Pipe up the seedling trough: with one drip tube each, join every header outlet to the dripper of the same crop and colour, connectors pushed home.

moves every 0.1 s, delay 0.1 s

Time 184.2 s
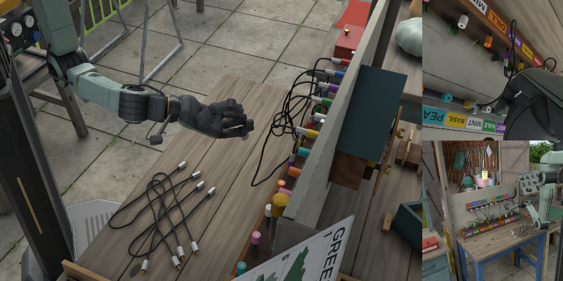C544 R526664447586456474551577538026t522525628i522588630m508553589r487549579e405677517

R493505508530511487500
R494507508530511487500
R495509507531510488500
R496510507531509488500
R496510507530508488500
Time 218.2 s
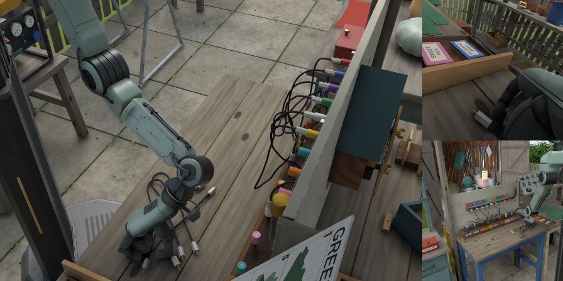C544 R467746405500596470401497490016t522531629i523579631m508552589r486548579e440661484

R500502500t500503500i501495500
R500501500t500504500i501495500
Rt500504500i501495500
Rt500504500i500495500
Rt500504500i500495500
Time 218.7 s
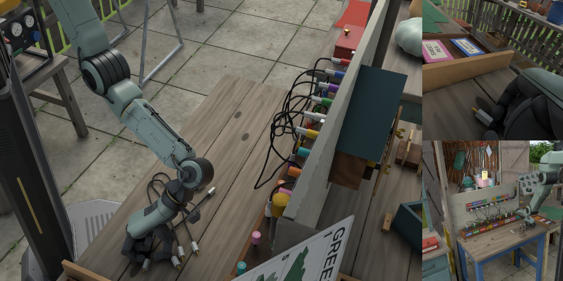C544 R467747405501596471401497490007t522536629i524572631m508552589r486548579e441660484

Ri500495500
Rt500503500i501495500
Rt500503500i501495500
Rt500504500i501495500
Rt500501499i500499499
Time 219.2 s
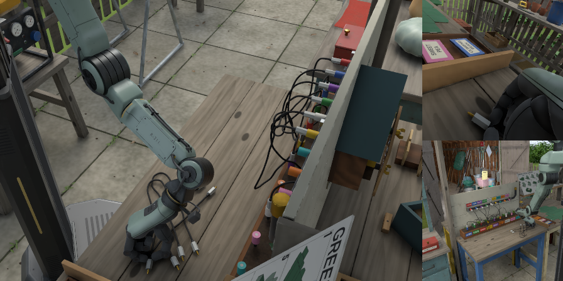C544 R468747405501596471401497490000t522540630i525565631m508552589r486548579e441660484

Rt500505497i500495497m500500499r500500499
Rt501506497i501495497m500500498r500501498
R500499500t500506498i501494498m500500497r500501497
R500497500t501506498i501494498m500500497
R500494501t501507497i501494497r500500498
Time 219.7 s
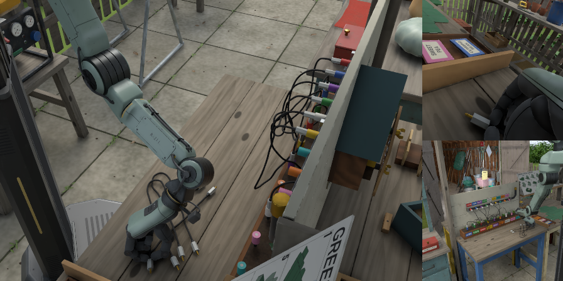C544 R468746405501596471401497490000t522541629i525563631m508552586r486549577e440661484

R500489501t501509496i502493496m500500498
R500486500i502492496r500500499
R500491500
Rt501506498i500494497m500500499r500500499
R500500500
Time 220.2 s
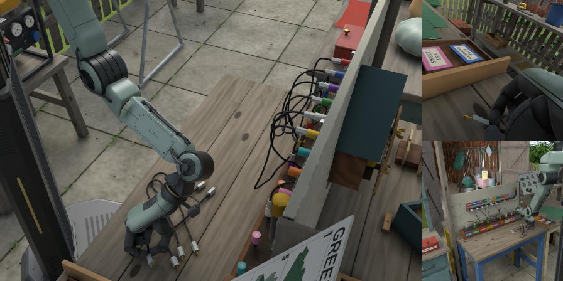C544 R467742405501596471401497490000t522543629i526562631m508552584r486549575e439662486

Rt501507497m500500498r500500498
Rt500505498i500496497m500500499
Rt501505498r501500500
R500494501498499500500m500500501r500500501
R501484504495498500500
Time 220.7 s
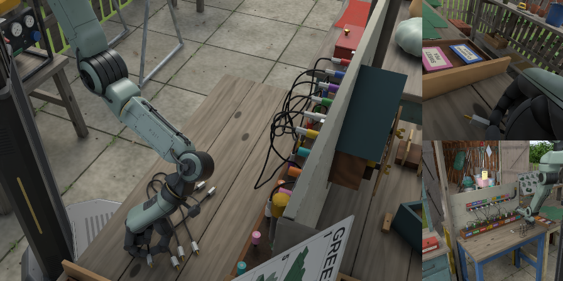C544 R468740405501595469401497489000t522543629i525563631m508552583r487549574e438663487

R501475508491497501500r500500501
R501467510488496501500m500500501
R502462512487496501500r500500501
R502457516485495502500m500500501
R502454520483494502500m500500501
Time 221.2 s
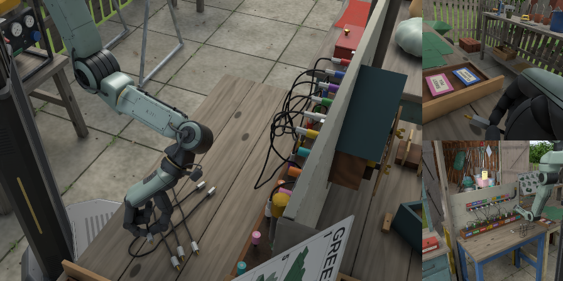C544 R469721410502586450402492482000t522543629i525563631m508552584r487549575e429670501

R502453525482494502500r500500501
R501453528481494502500
R501453530481494502500
R501453530481494502500
R501453528481494501500
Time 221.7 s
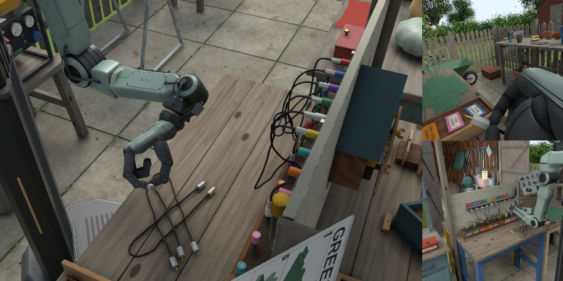C544 R470696423507567426404483476000t522543629i525563631m508552585r486549576e419675513

R501452526482494501500
R500450523482494502500
R500449519481494502500
R501447515483494502500
R502446511486495501500
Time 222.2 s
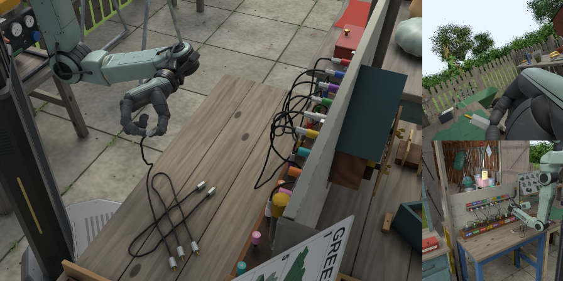C544 R470665435516538409409471472000t522543629i525563631m508552585r486549576e407677521

R502444507491497500500
R502446504
R502456501
R501468500
R501483500
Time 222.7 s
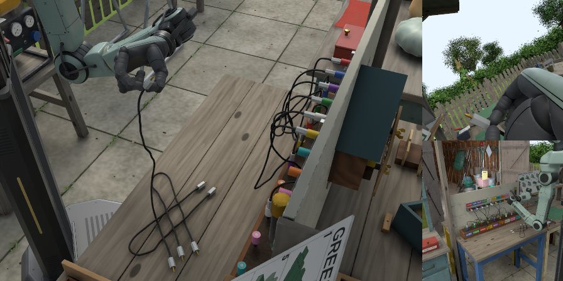C544 R471639437519531407409469471000t522543629i525563631m508552585r486549576e413676519

hold
hold
hold
R500500500
hold
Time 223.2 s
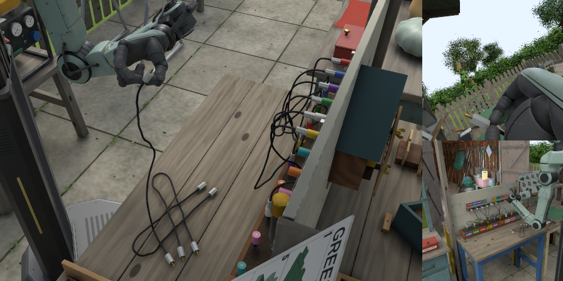C544 R471638437519530407409468472000t522543629i525563631m508552585r486549576e414676519

hold
R501497496
R502493490
R504489483
R506485477
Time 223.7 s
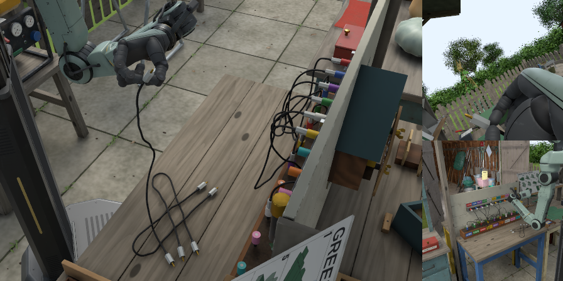C544 R472635433519530407409468472000t522543629i525563631m508552585r486549576e417675518

R507481473
R507477472
R507473474
R507470477
R506468481
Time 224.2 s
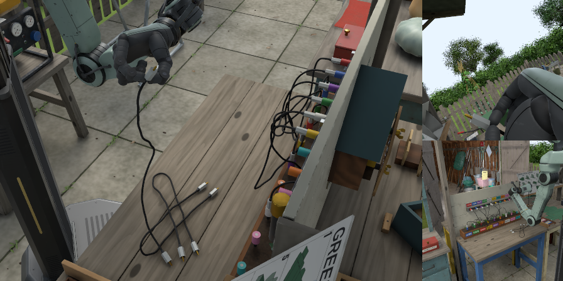C544 R476621418519531407409468472000t522543629i525563631m508552585r486549576e430671509

R505465486
R503463494
R500462502
R498466506
R498475506
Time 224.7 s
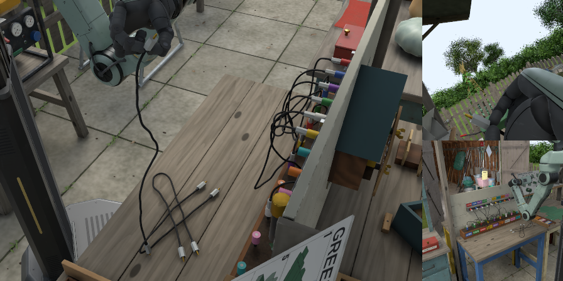C544 R477602416519531407409468472000t522543629i525563631m508552585r486549576e444665502

R499485504
hold
hold
hold
hold
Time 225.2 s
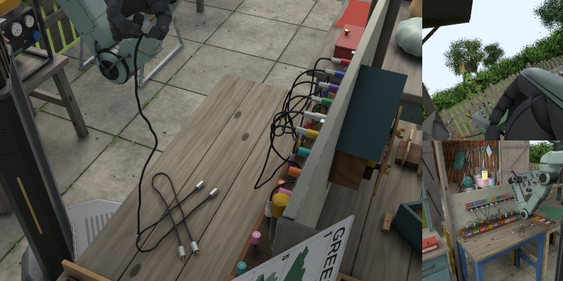C544 R477598417519530407409468472000t522543629i525563631m508552585r486549576e446664501

hold
hold
hold
hold
hold
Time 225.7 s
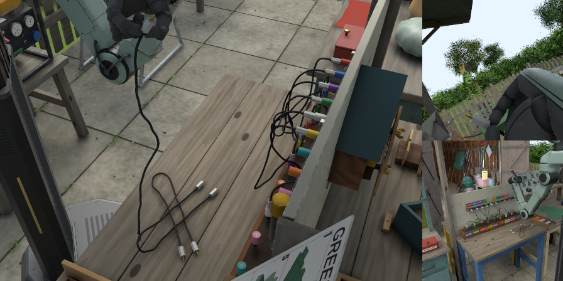C544 R477598417519530407409468472000t522543629i525563631m508552585r486549576e446664501

hold
hold
hold
hold
hold
